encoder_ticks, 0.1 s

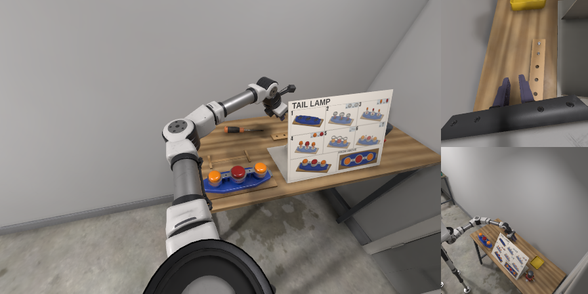R joints -12 91 83 77 90 59 5, 834 -398 92, 24 -57 -79, -94 -35 -3, 20. Torso joints 540. Base. Camera 250 -13 534, 69 -11 -71, -16 -99 0
1913,3078,2997,2928,3071,2714,2102,20,540,0,0,2048

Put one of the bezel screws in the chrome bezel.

1990,3060,2979,2846,3019,2736,2233,20,540,0,0,2048
